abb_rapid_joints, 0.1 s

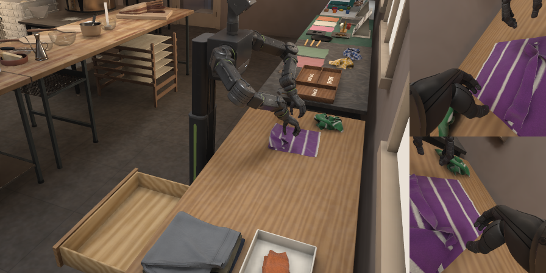R joints 76 54 -111 119 29 -44 64, 453 -142 920, 0 0 -100, 87 49 0, 32, tips 13 17 105, 18 61 105, 4 62 105, -11 62 102, -23 63 91. L joints 67 46 -102 122 23 -61 75, 436 92 919, -1 0 -100, -93 36 1, 35, tips 13 -15 104, 17 -63 105, 3 -63 105, -10 -63 102, -23 -64 92. Torso joints 823. Base. Camera 713 -1844 1836, -35 80 -49, 91 41 1
T_ROB_R: MoveAbsJ [75.7,53.9,-110.7,118.9,29.3,-43.5,63.7], vmax, fine, tool0;
T_ROB_R: g_MoveTo 32.5;
T_ROB_R: Set_thumb [13.1,16.5,104.9];
T_ROB_R: Set_index [17.6,61.5,105.3];
T_ROB_R: Set_middle [3.6,61.7,105.4];
T_ROB_R: Set_ring [-10.6,62.4,102.3];
T_ROB_R: Set_little [-22.9,63.4,91.5];
T_ROB_L: MoveAbsJ [67.1,45.5,-102.5,121.9,23.5,-61.2,75.3], vmax, fine, tool0;
T_ROB_L: g_MoveTo 35.1;
T_ROB_L: Set_thumb [12.9,-15.5,104.4];
T_ROB_L: Set_index [17.4,-63.3,105.0];
T_ROB_L: Set_middle [3.5,-63.0,105.4];
T_ROB_L: Set_ring [-10.3,-62.5,101.9];
T_ROB_L: Set_little [-23.0,-64.0,91.8];
Set_torso [823.0];
Set_base [0.0,0.0,0.0];

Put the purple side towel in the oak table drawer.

T_ROB_R: MoveAbsJ [74.5,47.1,-109.1,107.8,29.8,-44.4,69.6], vmax, fine, tool0;
T_ROB_R: g_MoveTo 30.3;
T_ROB_R: Set_thumb [13.0,17.7,104.9];
T_ROB_R: Set_index [17.6,61.0,105.3];
T_ROB_R: Set_middle [3.6,61.0,105.4];
T_ROB_R: Set_ring [-10.6,61.6,102.3];
T_ROB_R: Set_little [-23.0,63.5,91.5];
T_ROB_L: MoveAbsJ [66.8,40.5,-101.2,110.5,24.7,-60.6,79.4], vmax, fine, tool0;
T_ROB_L: g_MoveTo 29.9;
T_ROB_L: Set_thumb [12.9,-19.7,103.9];
T_ROB_L: Set_index [17.4,-60.6,105.0];
T_ROB_L: Set_middle [3.5,-60.9,104.9];
T_ROB_L: Set_ring [-10.3,-61.6,101.9];
T_ROB_L: Set_little [-23.0,-63.8,91.8];
